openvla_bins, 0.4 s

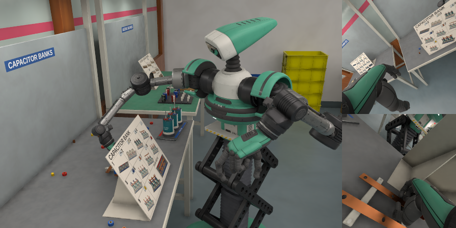R -237 259 1515, 2 94 35, 98 4 -17, 5, tips 18 32 107, 18 61 108, 6 43 75, -10 40 66, -22 39 60. L 181 159 805, 2 93 36, 100 -2 -1, 73, tips 15 -3 125, 24 -91 126, 6 -91 126, -10 -40 66, -21 -39 59. Base. Camera 784, -3 -93 -36

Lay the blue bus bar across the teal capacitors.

128 128 128 128 128 128 3 129 129 127 128 125 126 128 128 125 128 128 126 128 128 127 128 128 128 128 128 128 193 128 128 128 128 128 128 128 128 128 128 128 128 128 128 128 128 128 128
